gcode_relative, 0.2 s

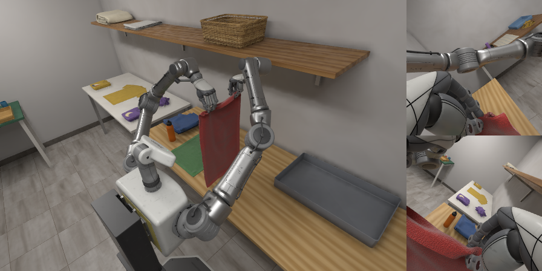R 669 74 591, 1 17 -99, 8 98 17, 1, tips 18 47 131, 26 64 135, 6 65 135, -12 59 131. L 480 91 592, -2 -18 -98, 8 98 -18, 0, tips 18 -47 132, 25 -63 135, 6 -62 135, -11 -58 132. Base. Camera -189 -608 1131, 54 61 -58, 70 -71 -9

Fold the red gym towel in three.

T1 G91 G1 X0.3 Y-1.5 Z-0.1 A0.0 B0.0 C0.0 S0.0
T2 G91 G1 X0.1 Y-0.9 Z0.8
